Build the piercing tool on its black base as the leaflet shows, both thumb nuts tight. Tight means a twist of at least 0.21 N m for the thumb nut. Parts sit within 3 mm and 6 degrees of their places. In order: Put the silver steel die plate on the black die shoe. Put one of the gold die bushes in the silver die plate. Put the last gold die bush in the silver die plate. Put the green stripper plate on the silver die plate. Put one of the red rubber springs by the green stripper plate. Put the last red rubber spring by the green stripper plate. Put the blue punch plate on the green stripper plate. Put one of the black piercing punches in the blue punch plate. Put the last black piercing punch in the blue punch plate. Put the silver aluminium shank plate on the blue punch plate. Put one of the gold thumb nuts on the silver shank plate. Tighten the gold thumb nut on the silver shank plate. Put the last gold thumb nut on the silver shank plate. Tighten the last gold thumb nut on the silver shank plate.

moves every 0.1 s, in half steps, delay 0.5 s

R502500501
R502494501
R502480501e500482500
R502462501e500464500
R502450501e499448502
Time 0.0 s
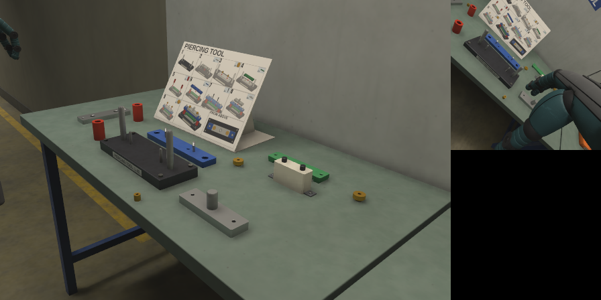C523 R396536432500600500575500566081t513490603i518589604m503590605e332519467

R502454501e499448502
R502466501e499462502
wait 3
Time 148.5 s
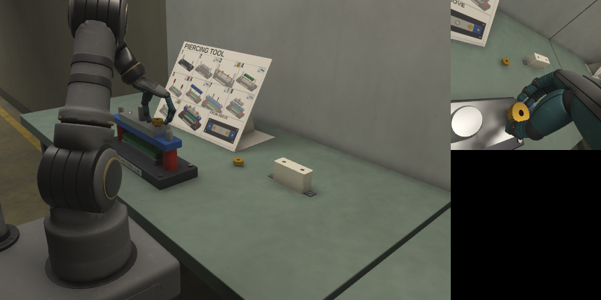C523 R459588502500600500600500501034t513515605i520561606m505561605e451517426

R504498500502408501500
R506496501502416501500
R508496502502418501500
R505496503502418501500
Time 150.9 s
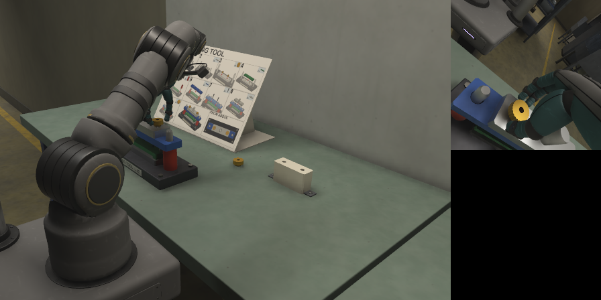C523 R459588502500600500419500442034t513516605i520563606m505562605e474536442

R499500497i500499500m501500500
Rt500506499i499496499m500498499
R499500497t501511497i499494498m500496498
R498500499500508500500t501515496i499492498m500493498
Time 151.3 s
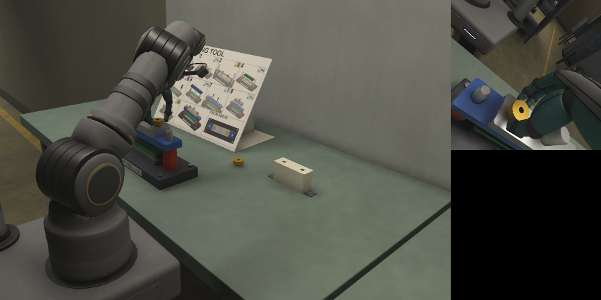C523 R458588502500600500419500442028t513519605i520559606m505560605e473536442

R498500499500542500500m500494498
R498498499500582500500t501515496i499492498m500494498
R499498497500616500500
R499498497500630500500
R499498497500636500500
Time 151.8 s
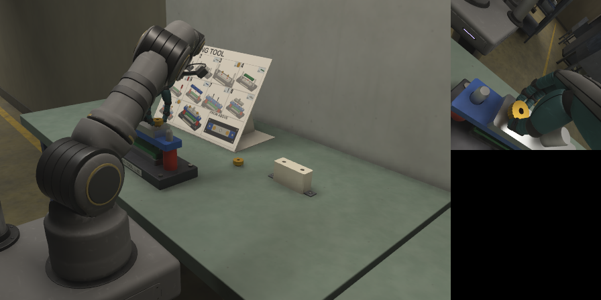C523 R458588501500600500419500442024t513521605i520557606m505557605e473536441

R500498500502636501500
R501500498502636501500
R501500498503636499500t504516496
R501500498501636498500
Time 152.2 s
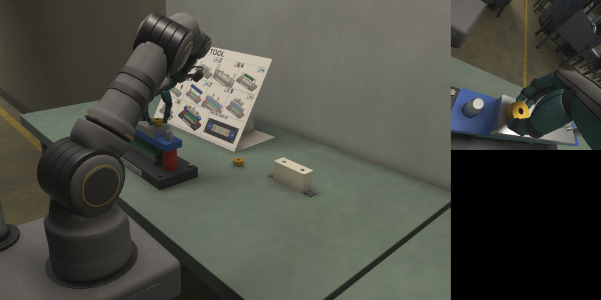C523 R458588501501600500402501482023t513520605i521556606m506557605e475530435

R501500498501634498500
R501500498500620500500
R501500498502604501500
R501500498503592499500
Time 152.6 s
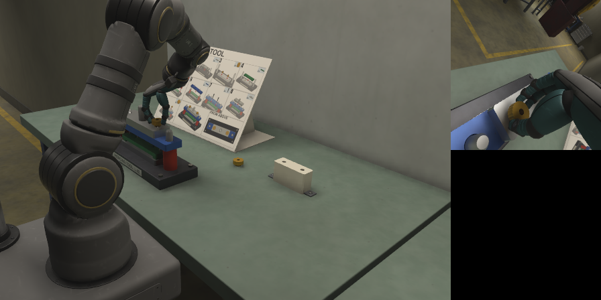C523 R458588501500600500416501555023t511520605i521555605m506557605e470517419

R499500497501586498500
R498500499501582498500
R500500500501582498500
R500500500501590498500
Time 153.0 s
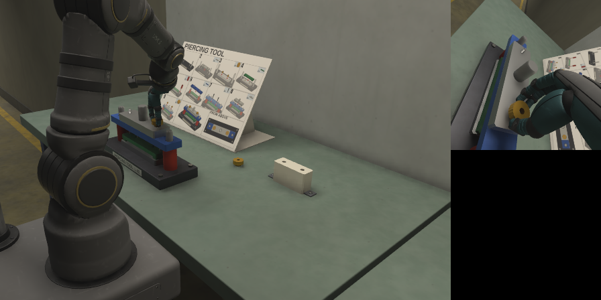C523 R458588501501600499474501597023t512521604i521556606m506558605e456510407

R500500500501608498500
R502498501501622498500
R502498501500632496500t505513496i498490497m499492498
R502498501500636496500
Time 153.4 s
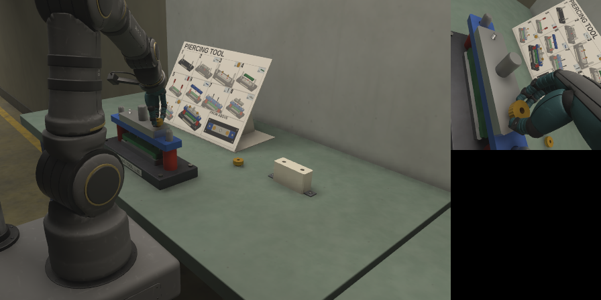C523 R458588501500600499522501598023t512522604i521557606m506558605e451509404

R502498501500638496500
R500498500499638497500
R500498500499638497500
R500500500499636497500t501515496i498491498m500495498
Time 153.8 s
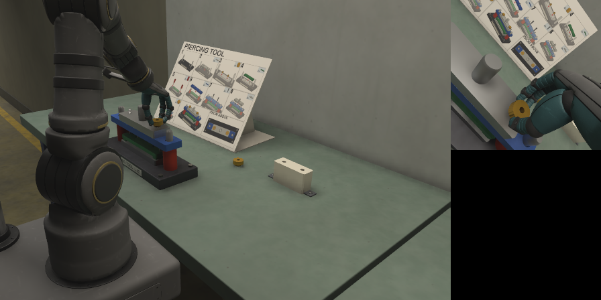C523 R458588501498600499573502568023t513522604i521557606m506558605e451510408

R500500500499636497500
R501498498497612498500
R501498498497572498500
R499498497498534499500
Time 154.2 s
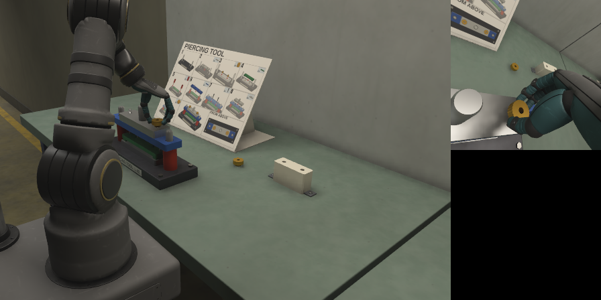C523 R458588501499600501600501499023t515521604i520557605m505557605e452516424

hold
hold
hold
Rt500511497i499493498m500496499
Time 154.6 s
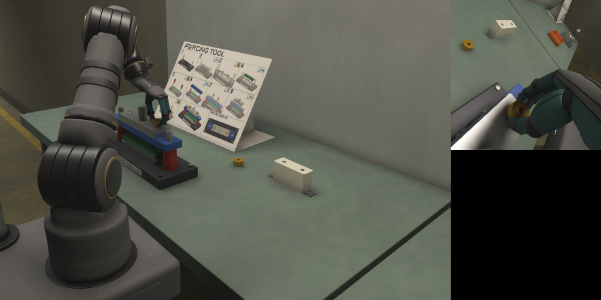C523 R458588502500600501575500434023t514522604i520557606m505557605e451527440

R502498497499494502500t500504500i500498500m500498500
R502498497499458502500t500499500i500501500m500501500
R502500497499416502500t500499500i500501500m500501500
R502498497500382500500t500498500i500502500m500502500
R501498498500368500500t500498500i500502500m500503500
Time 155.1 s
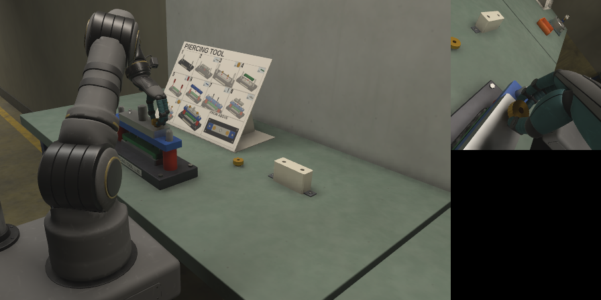C523 R458588501501600500569499428023t514522604i520557606m505557605e451529442

R501498498500364500500t500497500i500504500m500504500
R501498498500364500500m500502500
R501498498500364500500t499498500
R499498497500364500500m501500500
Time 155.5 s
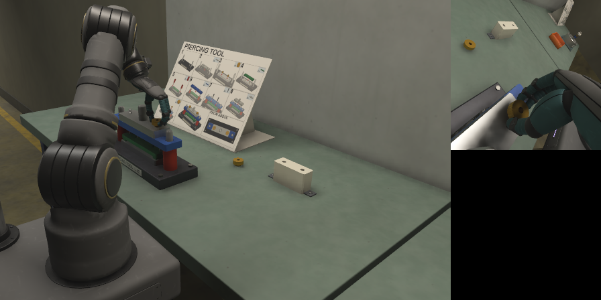C523 R458588501500600500585500448027t515519605i520559606m505558605e451526439

R499498497500364500500t498500500i500500499
R500500496499366502500i500499499
R503498499502380501500t499500500m500501500
R504496500502396501500
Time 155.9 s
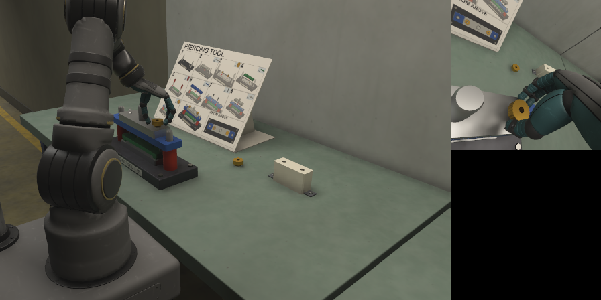C523 R458588501500600500598500521033t515517605i520563606m505562605e451515424

R503496502504410500500
R504496500502414501500m500499500
R506498501502416501500
R503496502502414501500
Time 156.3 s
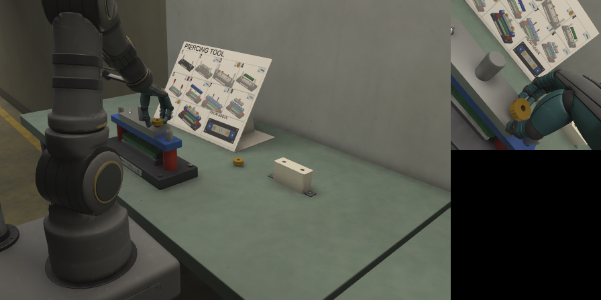C523 R457589501500600498557502582034t513516605i520563605m505563605e450510408

R501498503502406501500
R501498503502388501500
R501498503502374501500
R501498503501366503500e586538569
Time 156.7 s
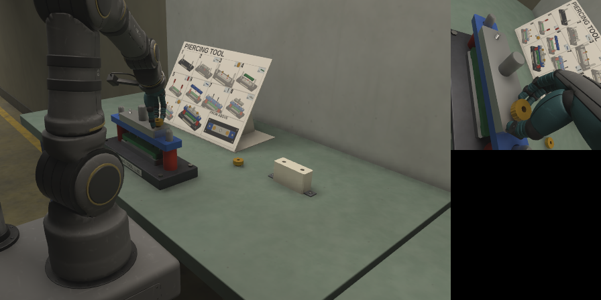C523 R458588501501600499508501600034t513516605i520562605m505563605e450509404

R502498501501362503500
R503498499499362502500
R504498498499362502500
R504500498499364502500
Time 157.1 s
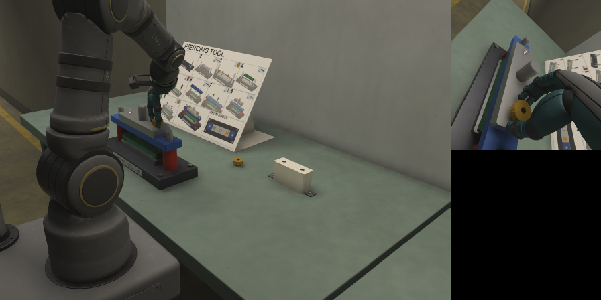C523 R458588501501600499456502590034t513516605i520562605m505562605e455510408

R503502499499364502500
R503502499500364500500
R503502499498386499500
R501500498498428499500
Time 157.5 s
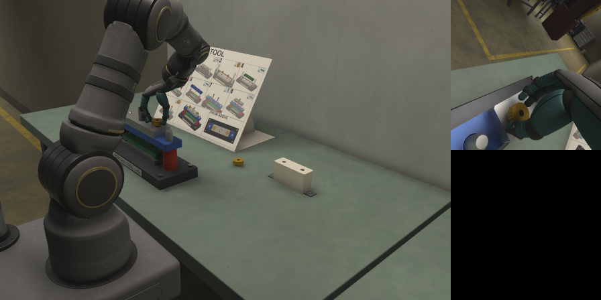C523 R457588501501600500406501534034t513516605i520562605m505562605e469517420

hold
hold
hold
hold
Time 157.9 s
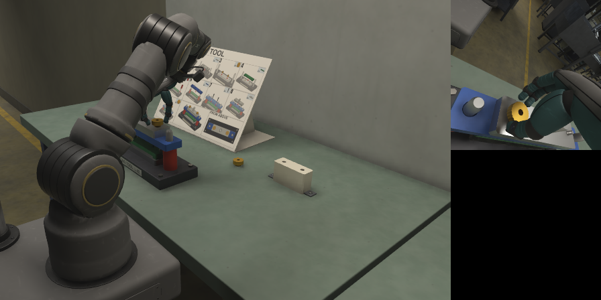C523 R458588501500600501409500460034t513516605i520562605m505562605e475530435

hold
hold
hold
hold
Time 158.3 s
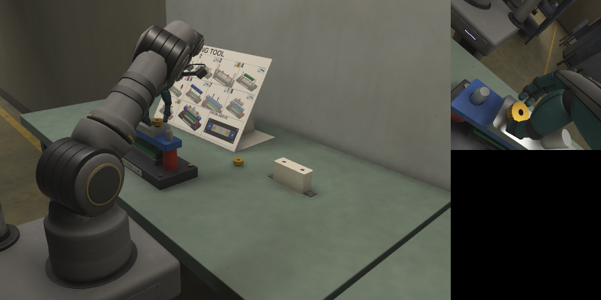C523 R458588501500600500420500440034t513516605i520562605m505562605e473536442

Rt500506500i500496500m500495500
hold
Rt500501500i500496501m500495500
Ri500496501m500495500
R498498499i500495500m500495500
R500498500i500493500m500499500
Ri500493499
R502498501502506501500t500507499i499497499m500497499
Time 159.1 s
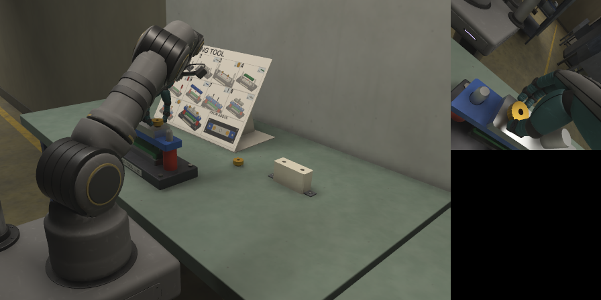C523 R458588501500600500420500441028t513519605i520559605m505558605e473536442

R502500501503542499500t500512498i499496498m500494498
R503498499503584499500t500514497i499495498m500494498
R501498498500616500500t500511497i499494498
R501498498499632502500
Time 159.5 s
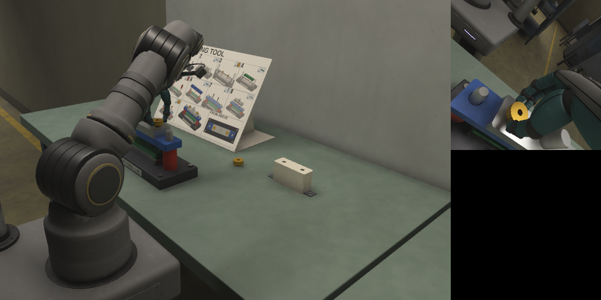C523 R457588501500600500420500441026t513517605i521555606m505556606e473536442

R501498498501636503500t502512497i498493498
R502498497502638501500t503514497m499494498
R502498497502638501500t503516496
R502498497500638500500i499493498
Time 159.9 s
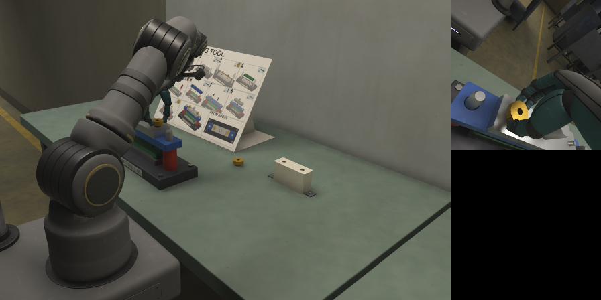C523 R457588502501600501407501463023t512519605i521555606m506555605e474533438

R502498497500638500500
R502498497500636500500
R502498497502620501500
R500498496502604501500t505514497m500493497
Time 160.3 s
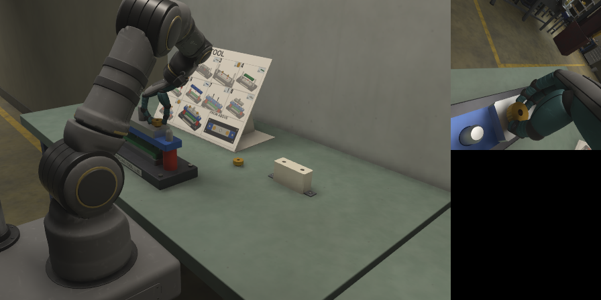C523 R457588502501600500407500537023t512518604i520554605m505554605e472520423

R500498496502590501500
R498498496500584500500
R498498496500582500500
R498498496500580500500
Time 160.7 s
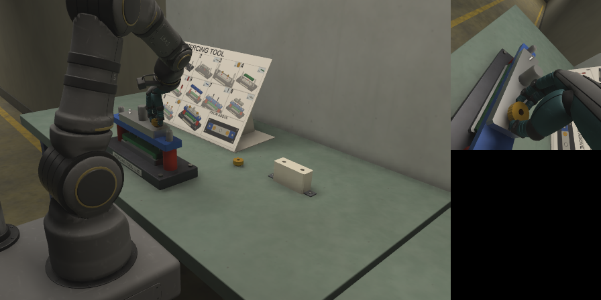C523 R458588502501600499458501591023t511519604i520555605m505555605e459511410

R498500496501588498500i498490497m500491497
R497498498501604498500
R498498499501620498500
R498498499502632497500
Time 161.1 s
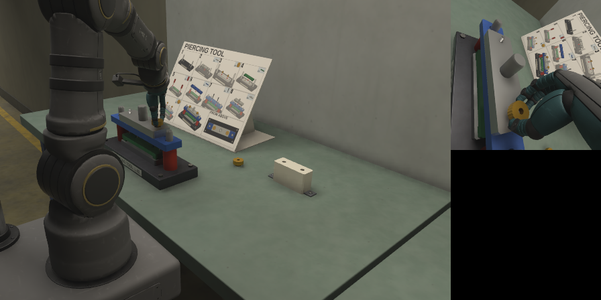C523 R458588502500600499509501600023t512520604i521556606m505556605e452509404

R498498499500636496500
R497498501499638497500
R497498501499638497500
R497498501498638499500
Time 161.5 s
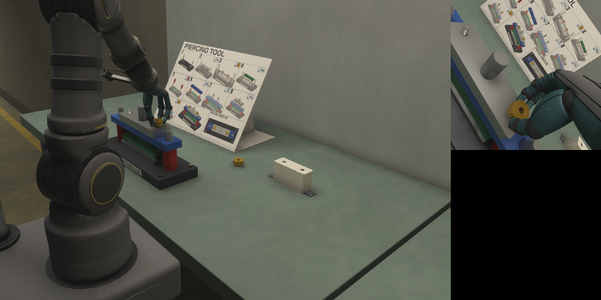C523 R458588501499600499557501582023t513521604i520557606m504556605e450509406

R498498499498638499500
R498498499498638499500
R498498499498622499500t502512497
R497498501498582499500
